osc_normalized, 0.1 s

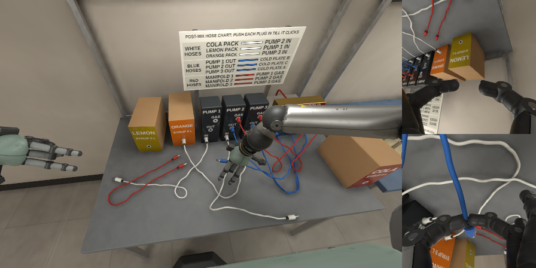R 488 -179 133, 23 22 -95, -90 41 -12, 0, tips 0 -11 129, 23 78 145, 0 6 131, -23 78 145. L 491 389 333, 55 -38 -75, 58 82 0, 25, tips 0 22 129, 23 -103 129, 0 -21 130, -23 -102 129. Base. Camera 132 -9 737, 66 -9 -74, -13 -99 0

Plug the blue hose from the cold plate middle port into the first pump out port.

[0.035, 0.029, 0.019, -0.011, -0.014, -0.108, 1.00, 0.000, 0.006, -0.005, 0.000, 0.000, 0.000, 0.000, -0.005, -0.007, 0.000, 0.000, 0.000, 0.000, 0.000, 0.000, 0.000, 0.000, 0.000, 0.60, 0.000, 0.000, 0.000, 0.000, 0.000, 0.000, 0.000, 0.000, 0.000, 0.000, 0.000, 0.000, 0.000, 0.000, 0.000]
